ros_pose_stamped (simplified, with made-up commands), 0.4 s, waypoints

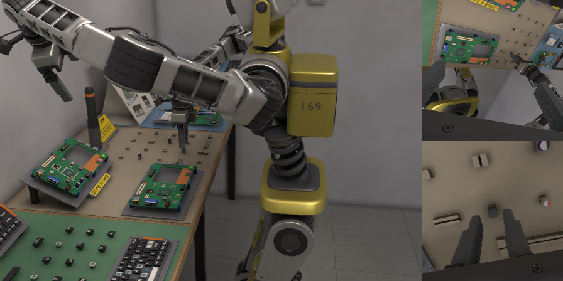R 327 -257 889, 0 0 -100, 0 -100 0, 26. L 474 180 1243, -9 -54 -83, 16 -83 53, 110. Base. Camera -37 1197 1569, 17 -90 -41, -98 -18 -2
right_pose: {position: {x: 0.3267, y: -0.2574, z: 0.8893}, orientation: {x: -1.000, y: 0.000, z: 0.000, w: 0.001}}
right_gripper: {position: 0.0260}
left_pose: {position: {x: 0.4745, y: 0.1804, z: 1.2429}, orientation: {x: 0.955, y: 0.066, z: -0.068, w: 0.280}}
left_gripper: {position: 0.1100}
base: {forward: 0.0000, left: 0.0000, turn_left: 0.000}

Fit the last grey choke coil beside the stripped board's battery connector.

right_pose: {position: {x: 0.3274, y: -0.2585, z: 0.8740}, orientation: {x: -1.000, y: -0.001, z: -0.002, w: 0.000}}
left_pose: {position: {x: 0.4740, y: 0.1798, z: 1.2432}, orientation: {x: 0.955, y: 0.066, z: -0.068, w: 0.280}}
